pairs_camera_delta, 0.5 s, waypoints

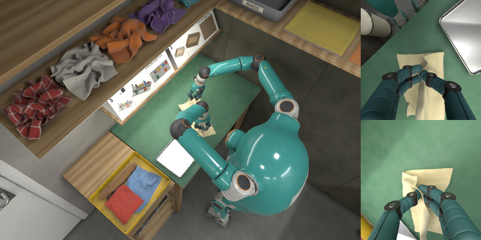R 80 -139 1625, -25 56 79, 92 -11 37, 0, tips 0 -4 146, 12 3 146, -12 3 148. L 135 47 1530, 10 48 87, -97 24 -2, 0, tips 0 6 143, 12 -6 145, -12 -6 145. Base. Camera 1422, 1 -51 -86

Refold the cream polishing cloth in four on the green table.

R: position x=+21 y=+5 z=+24 rotation rx=+0.0 ry=+0.0 rz=-0.1 thumb thumb_x=+0 thumb_y=+21 thumb_z=-12 index index_x=+0 index_y=-15 index_z=-7 middle middle_x=+0 middle_y=-18 middle_z=-9 | L: position x=+18 y=+3 z=+19 rotation rx=+0.9 ry=+2.2 rz=-2.4 thumb thumb_x=+0 thumb_y=-14 thumb_z=-8 index index_x=+0 index_y=+11 index_z=-5 middle middle_x=+0 middle_y=+10 middle_z=-5 | base forward=+0 left=+0 turn_left=+0.0
